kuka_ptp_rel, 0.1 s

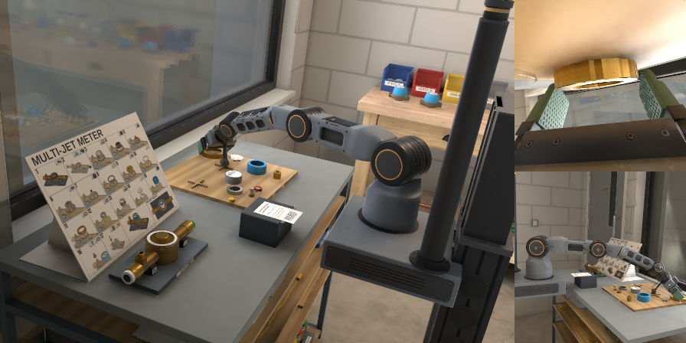R joints 24 83 30 -25 24 -146, 748 -346 40, 56 -45 -70, 62 78 0, 94. Torso joints 523. Base. Camera -25 1240 694, 32 -87 -38, -92 -39 10

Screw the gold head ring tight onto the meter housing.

PTP_REL {A1 0.01, A2 -0.03, A3 0.09, A4 -0.11, A5 -0.02, A6 0.03}
GRIP(83.8)
